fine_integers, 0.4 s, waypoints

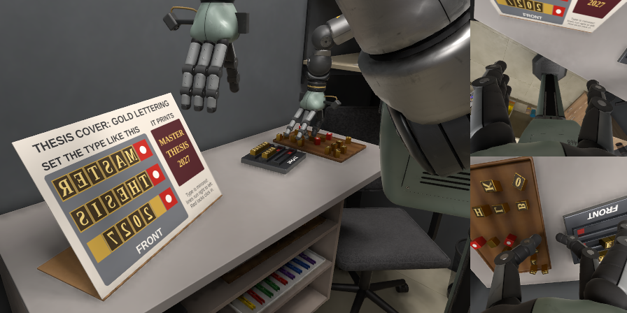R 336 -535 927, 1 5 -100, 40 92 5, 23, tips 0 -22 145, 23 102 129, 0 19 146, -23 103 129. L 408 51 1179, 0 0 -100, 0 -100 0, 126, tips 0 76 145, 23 -74 147, 0 -74 147, -23 -74 147. Base. Camera 147 613 1316, 35 -85 -39, -92 -38 1
33598,-53547,92701,6413,30695,785,2332,0,-2155,14487,2303,10221,12901,0,1947,14626,-2303,10309,12855,40806,5128,117922,-31407,7,46,12610,0,7574,14486,2303,-7402,14656,0,-7403,14656,-2303,-7403,14656,0,0,0

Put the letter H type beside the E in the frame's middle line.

30015,-57390,92734,15540,27003,637,2355,0,-2165,14478,2303,10176,12983,0,1959,14620,-2303,10353,12797,40786,5081,117906,-31408,10,23,12610,0,7574,14486,2303,-7402,14656,0,-7403,14656,-2303,-7403,14656,-1,13,3
